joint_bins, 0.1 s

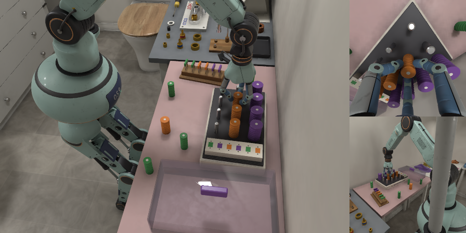R joints 6 36 92 0 44 -21, 528 -65 101, 1 -2 -100, 97 26 0, 25, tips 0 -19 146, 18 11 146, -19 11 147. Torso joints 278. Base. Camera 499 -810 814, -17 65 -74, 98 18 -7

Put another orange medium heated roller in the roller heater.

128 128 128 128 128 128 57 128 126 128 130 129 128 126 129 128 128 128 128 128
